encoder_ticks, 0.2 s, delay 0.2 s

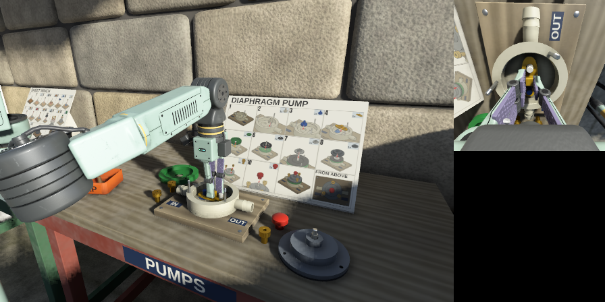R joints 107 101 -77 105 -76 100 -93, 509 -378 61, 0 0 -100, -100 -6 0, 13. Torso joints 560. Base. Camera 7 -710 372, 82 47 -33, 49 -87 -1
3265,3200,1177,3241,1188,3186,991,13,560,0,0,2048

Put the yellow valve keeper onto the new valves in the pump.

3266,3197,1175,3243,1186,3183,990,38,560,0,0,2048
